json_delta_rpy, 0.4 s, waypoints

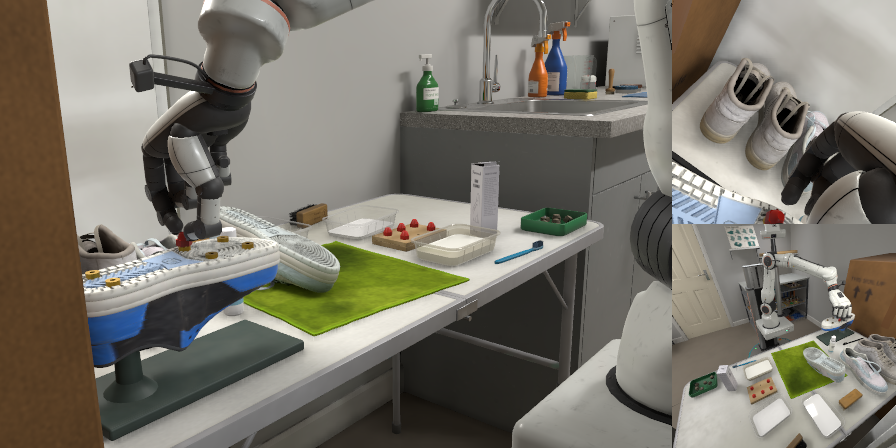R 553 320 864, 2 -2 -100, 99 -12 2, 10, tips 24 45 155, 25 89 157, 9 63 101, -14 57 92, -31 57 81. Base. Camera -112 767 1072, 66 -71 -24, -74 -67 -3

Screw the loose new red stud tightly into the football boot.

{"arm": {"position": {"x": 1.2, "y": 1.5, "z": 0.7}, "rotation": {"roll": 1.0, "pitch": -0.4, "yaw": 27.7}, "thumb": {"thumb_x": -0.8, "thumb_y": -0.7, "thumb_z": 0.2}, "index": {"index_x": 0.0, "index_y": -0.3, "index_z": -0.1}, "middle": {"middle_x": -0.1, "middle_y": -0.6, "middle_z": 3.7}, "ring": {"ring_x": -0.1, "ring_y": 0.1, "ring_z": 1.5}, "little": {"little_x": 0.9, "little_y": -0.2, "little_z": 2.8}}, "base": {"forward": 0.0, "left": -0.2, "turn_left": 0.0}}
